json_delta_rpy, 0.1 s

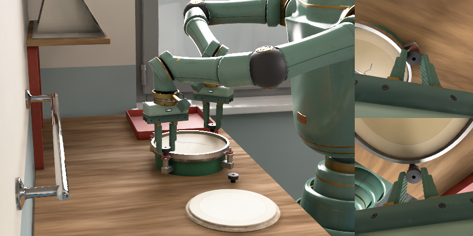R 399 -92 86, 0 0 -100, 80 -60 0, 26. L 579 84 86, 0 0 -100, 99 12 0, 25. Base. Camera 877 1514 583, -22 -94 -28, -97 22 0

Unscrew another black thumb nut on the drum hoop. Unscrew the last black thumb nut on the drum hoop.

{"right": {"position": {"x": 0.5, "y": -0.2, "z": 0.1}, "rotation": {"roll": 0.1, "pitch": -0.1, "yaw": 12.9}, "grip": 0.19}, "left": {"rotation": {"roll": -0.2, "pitch": 0.0, "yaw": 13.0}, "grip": 0.19}}
